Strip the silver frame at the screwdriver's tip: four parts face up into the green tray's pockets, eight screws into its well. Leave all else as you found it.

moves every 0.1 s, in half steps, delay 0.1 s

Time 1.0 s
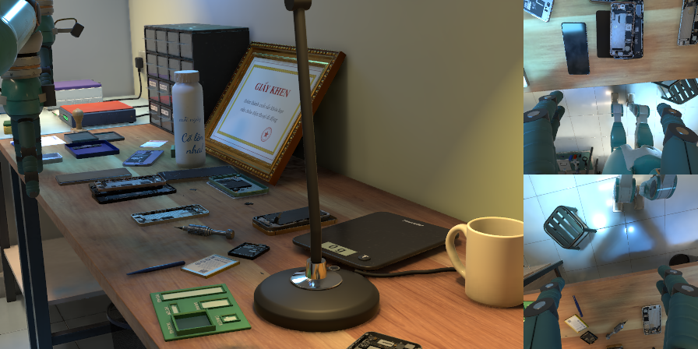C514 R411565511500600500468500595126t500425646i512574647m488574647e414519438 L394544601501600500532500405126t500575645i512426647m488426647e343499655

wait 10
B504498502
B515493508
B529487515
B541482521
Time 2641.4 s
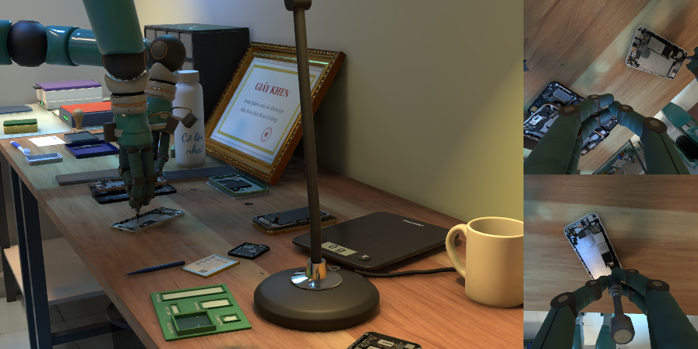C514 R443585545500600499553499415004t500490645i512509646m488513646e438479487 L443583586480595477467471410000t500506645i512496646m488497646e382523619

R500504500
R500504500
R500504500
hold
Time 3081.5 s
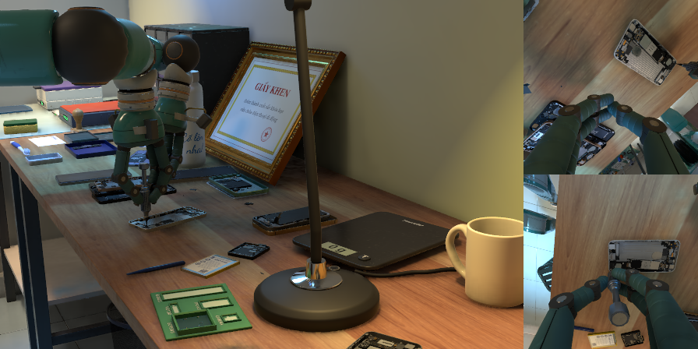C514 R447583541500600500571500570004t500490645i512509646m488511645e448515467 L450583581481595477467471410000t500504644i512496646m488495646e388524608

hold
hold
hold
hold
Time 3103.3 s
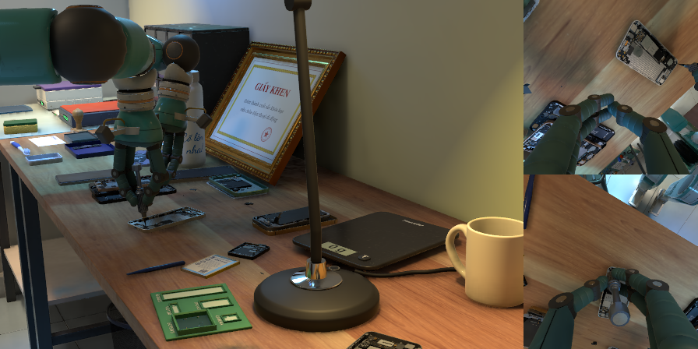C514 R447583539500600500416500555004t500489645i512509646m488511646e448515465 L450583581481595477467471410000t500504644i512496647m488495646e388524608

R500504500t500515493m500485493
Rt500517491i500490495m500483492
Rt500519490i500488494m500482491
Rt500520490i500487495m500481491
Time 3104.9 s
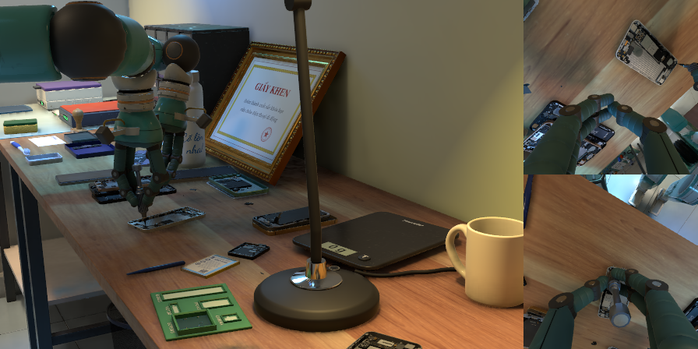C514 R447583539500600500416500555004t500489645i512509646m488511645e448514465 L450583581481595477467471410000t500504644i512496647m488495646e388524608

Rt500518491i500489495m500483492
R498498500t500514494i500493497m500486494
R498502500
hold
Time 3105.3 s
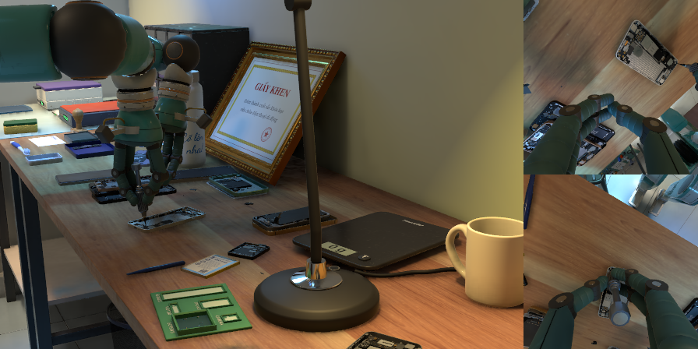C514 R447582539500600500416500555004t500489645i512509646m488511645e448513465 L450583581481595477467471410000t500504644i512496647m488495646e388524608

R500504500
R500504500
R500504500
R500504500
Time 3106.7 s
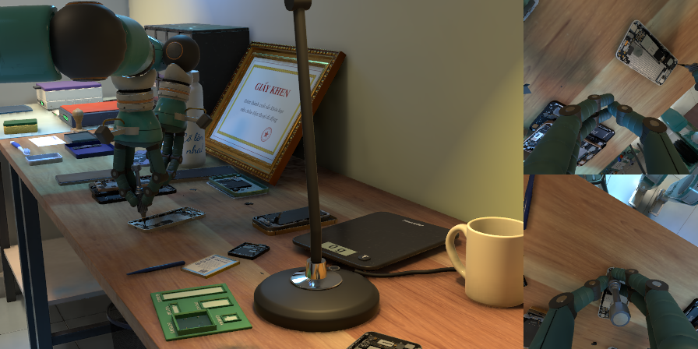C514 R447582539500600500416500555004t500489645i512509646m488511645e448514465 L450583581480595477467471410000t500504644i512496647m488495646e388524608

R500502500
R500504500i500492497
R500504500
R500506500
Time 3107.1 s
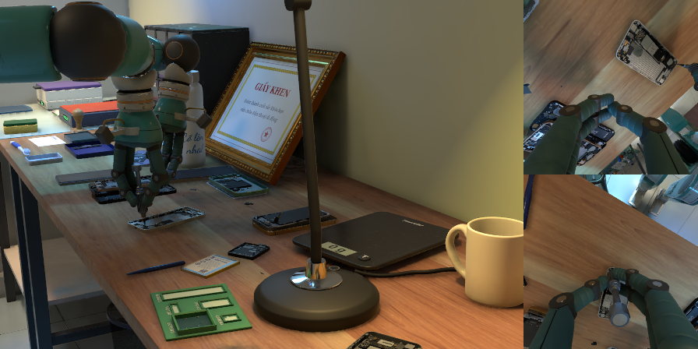C514 R447583539500600500416500555004t500489645i512509646m488512646e448514465 L450583581481595477467471410000t500504644i512496647m488495646e388524608

Rt500516492i500490496m500484493
R500506498t500518491i500489495m500482492
Rt500520489i500487494m500481491
hold
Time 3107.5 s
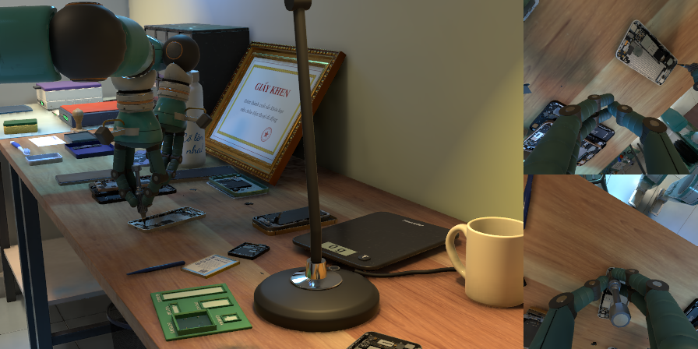C514 R447583539500600500416500555004t500490645i512509646m488512645e448514465 L450583581481595477467471410000t500504644i512496647m488495646e388524608

hold
hold
hold
R502500500
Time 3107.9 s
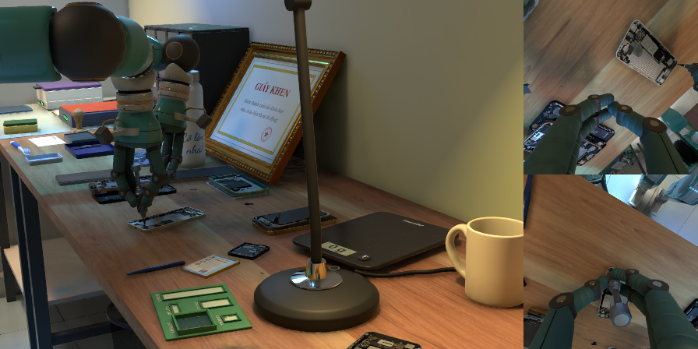C514 R447583539500600500416500555003t500490644i512509646m488512645e448514465 L450583581481595477467471410000t500504644i512496647m488495646e388524608

R502496500
R500496500
Rt500514493i500492497m500484493
R500500500t500513494m500485494
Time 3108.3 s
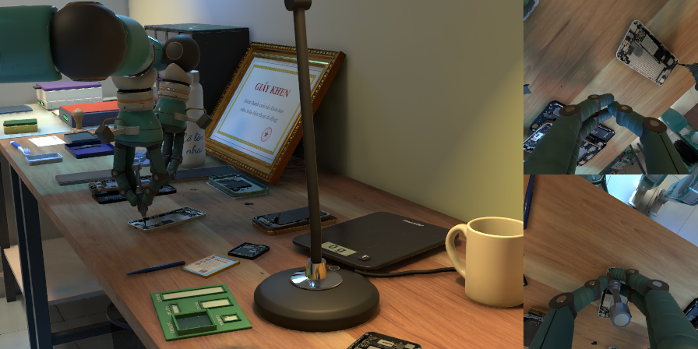C514 R447582539500600500416500555004t500490644i512509646m488512646e448514465 L450583581480595477467471410000t500504644i512496647m488495646e388524608

R500504500
Ri500492497
R500504500 Lt500498500i500502499
R500506500
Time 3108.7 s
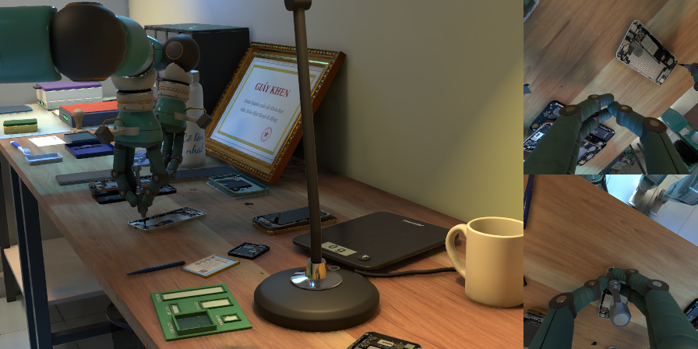C514 R447583539500600500416500555004t500489645i512509646m488512646e448514465 L450583581481595477467471410000t500504644i512496647m488495646e388524608

hold
Rt500516492i500491496m500484492 Lt500499499
Rt500518491i500489495m500482492 Li500501499
Rt500520489i500487494m500481490
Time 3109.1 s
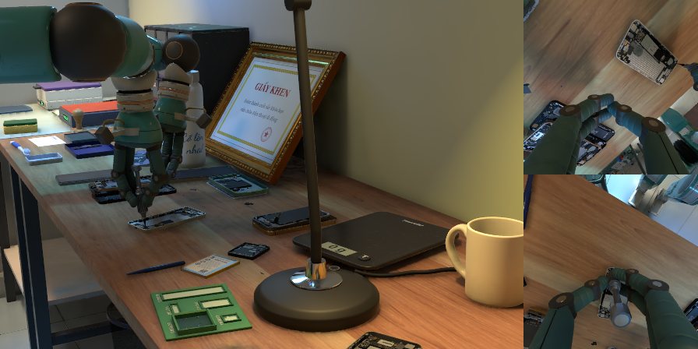C514 R447583539500600500416500555004t500489645i512509646m488511645e448514465 L450583581481595477467471410000t500504644i512496646m488495646e388524608

Rm500481491 Li500502499
hold
hold
hold
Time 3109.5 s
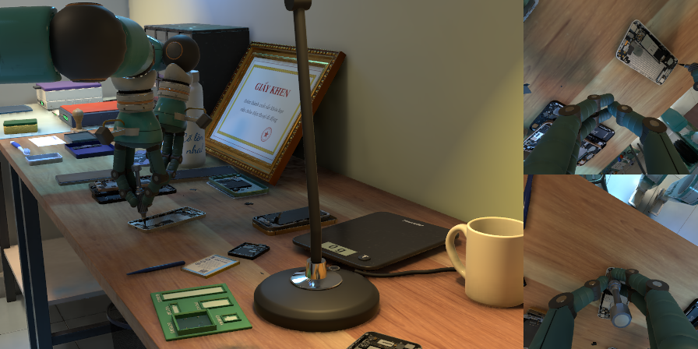C514 R447583539500600500416500555003t500490644i512509646m488511645e448514465 L450583581481595477467471410000t500504644i512496646m488495646e388524608

hold
R500502498
R500500498
R502498500
R502494500t500517492i500490496m500483492
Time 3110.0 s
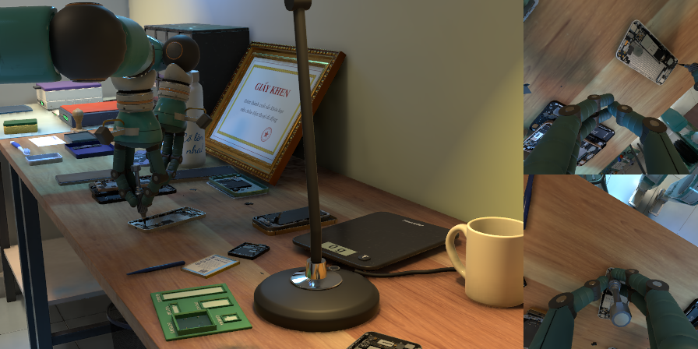C514 R447583539500600500416500555003t500490644i512509646m488511645e448514465 L450583581481595477467471410000t500504644i512496646m488495646e388524608

R500490500t500513494i500493497m500486494
R498484500
R498486500500528500500
R500494502500572500500
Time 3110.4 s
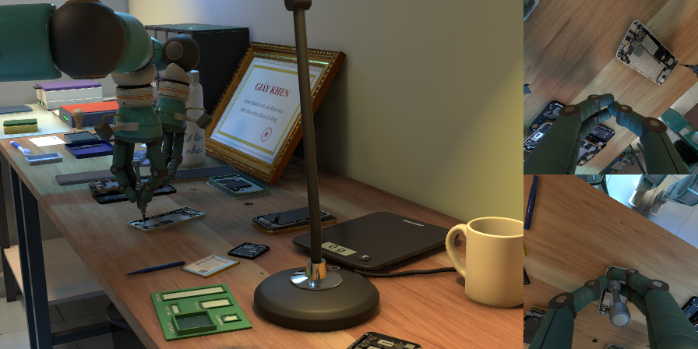C514 R447580539500600500421500561004t500489645i512509646m488512646e447513465 L450583581481595477467471410000t500504644i512496646m488495646e388524608

R500500502500602500500e500496502
R498500502500610500500t500515493i500492497m500485493
R498500502500612500500t500517491i500490496m500483492
R499500504500610500500t500519490i500488495m500481491
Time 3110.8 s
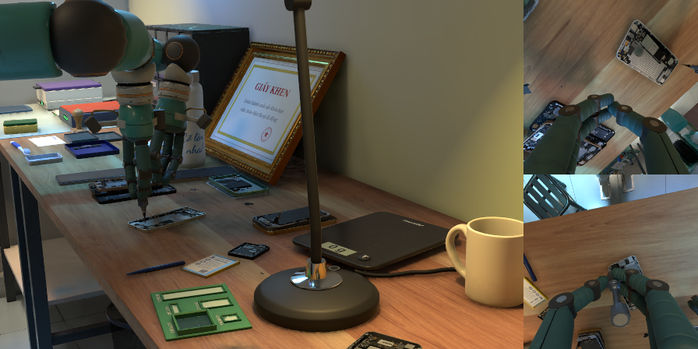C514 R446580539500600500486500599004t500489645i512509646m488511645e448513466 L450583581481595477467471410000t500504644i512496646m488495646e388524609

R500500502500582500500t500520489i500487494
R500500500500540500500e500494500
R500500500t500517492i500490496m500483492
Rt500513494i500493497m500485494
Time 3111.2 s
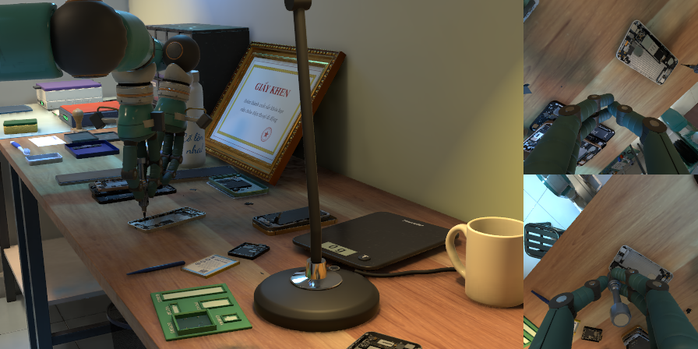C514 R446580540500600499524501597004t500490645i512509646m488511645e448512466 L450583581481595477467471410000t500504644i512496646m488495646e388524609

hold
R500500500500526500500
R500500502500568500500
R500500502500596500500
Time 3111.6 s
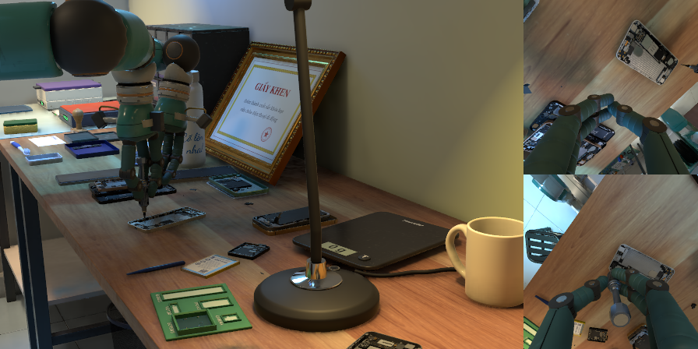C514 R447580540500600499545501589004t500489645i512509646m488512646e448513466 L450583581481595477467471410000t500504644i512496646m488495646e388524609

R502500502500604500500t500515493i500492497m500484493e500496498
R502500502500606498500t500517492i500490496m500483492
R502500502500606498500t500519490i500488495m500481491
R502500502502606500500t500520489i500487494m500480490
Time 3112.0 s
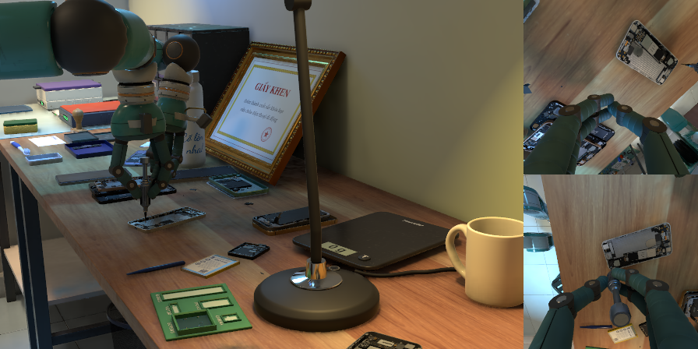C514 R447580540500600499595500532004t500489645i512509646m488512646e448512467 L450583581481595477467471410000t500504644i512496646m488495646e388524609

R502500500502606500500e500496498
R502500500500606500500
R502498500500606500500
R502500500500606500500
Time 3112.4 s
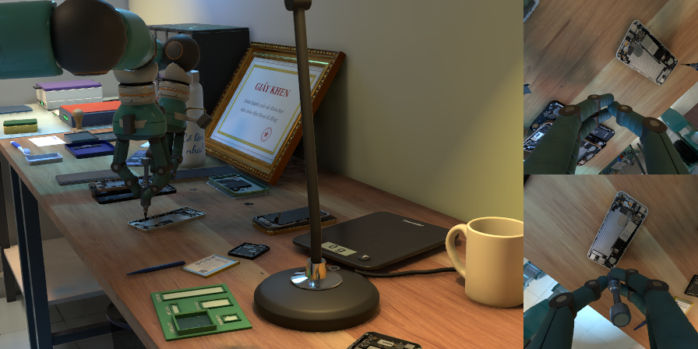C514 R447580540500600500594500465004t500490644i512509646m488511646e448512466 L450583581481595477467471410000t500504644i512496646m488495646e388524609

R504500497500606500500e500496498
R502504498500578500500
R502510500500536500500
R500514500t500517492i500490496m500483492 Li500501500
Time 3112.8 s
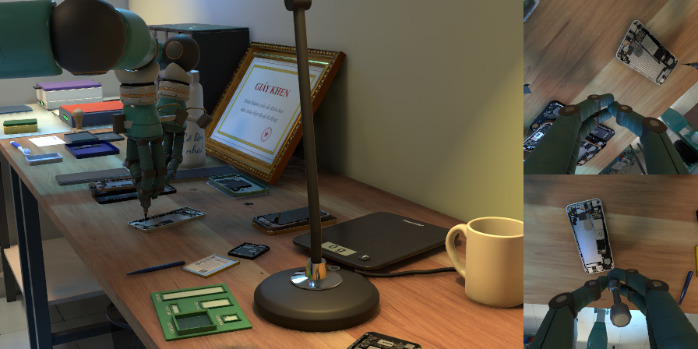C514 R448581540500600500554500416004t500490644i512509646m488511646e447512466 L450583581481595477467471410000t500504644i512496646m488495646e388524608

R502510500t500513494i500493497m500485493
R500508500
R500506500 Li500502499
R500504500
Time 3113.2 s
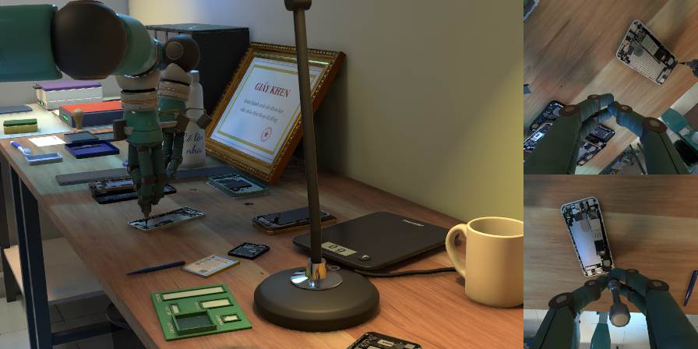C514 R448583540500600500554500416004t500489645i512509646m488511646e448513466 L450583581481595477467471410000t500504644i512496647m488495646e388524608

R500506498t500515493i500492497
hold
Rt500517492i500490496m500483492
Rt500519490i500488495m500481491
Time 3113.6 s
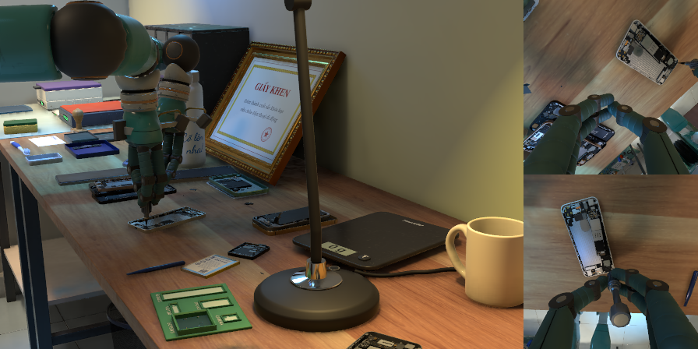C514 R448583540500600500554500416004t500489645i512509646m488511645e448513466 L450583581481595477467471410000t500504644i512496646m488495646e388524608

Rt500520489
hold
Rm500480491
R500502500
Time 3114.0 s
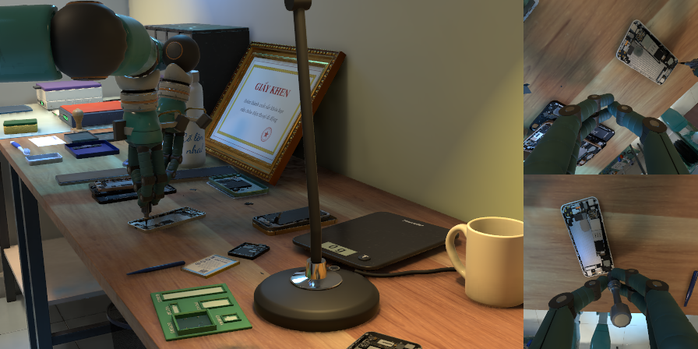C514 R448583540500600500554500416003t500490644i512509646m488512645e448513466 L450583581481595477467471410000t500504644i512496646m488495646e388524608

R500498500
R500496500
R500496498t500517492i500490496m500482492
R500498498t500513494i500493497m500485493
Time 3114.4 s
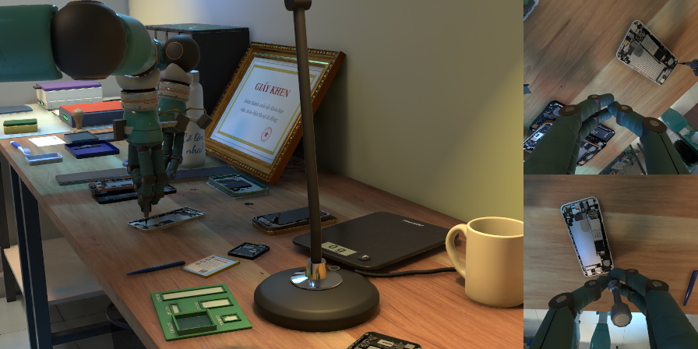C514 R448582540500600500554500416004t500490644i512509646m488512646e448513466 L450583581480595477467471410000t500504644i512496646m488495646e388524608

R500502500
R500504500
R500504500
R500504500
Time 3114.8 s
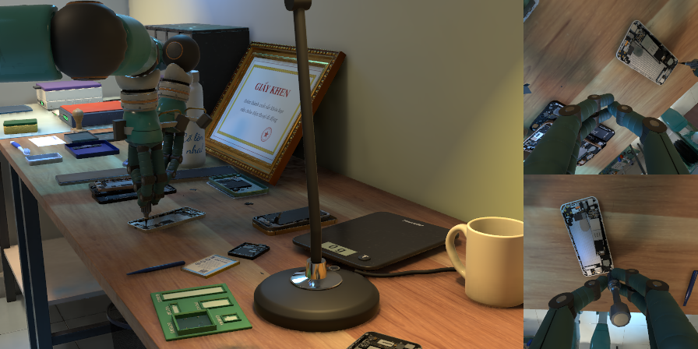C514 R448583540500600500554500416004t500489645i512509646m488512646e448513466 L450583581481595477467471410000t500504644i512496646m488495646e388524608

R500506500500502500500
Rt500515493i500492497
Rt500517492i500490496m500483492
Rt500519490i500488495m500481491
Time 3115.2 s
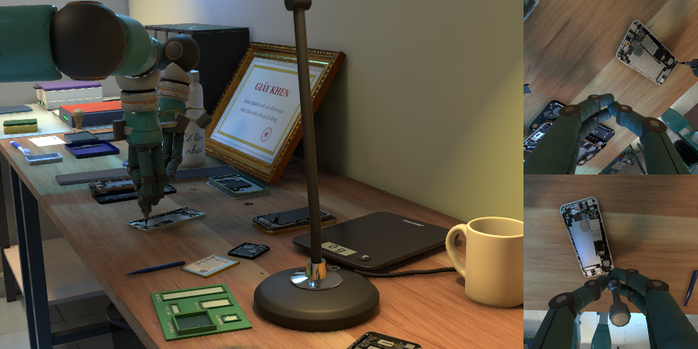C514 R448583540500600500553500415004t500489645i512509646m488511645e448514466 L450583581481595477467471410000t500504644i512496646m488495646e388524608

Rt500520490m500480491
hold
hold
R500506500500480500500
R498504500500452500500
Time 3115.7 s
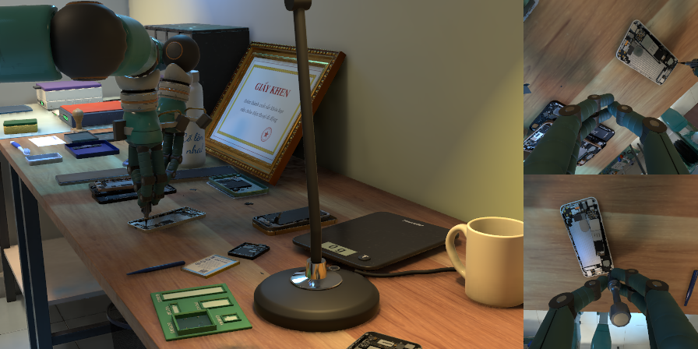C514 R448583540500600500557500418004t500490645i512509646m488511645e448514466 L450583581481595477467471410000t500504644i512496646m488495646e388524608

R498504500500426500500
R498504500500408500500e501498504
R496504501498398500500
R496504501498396500500
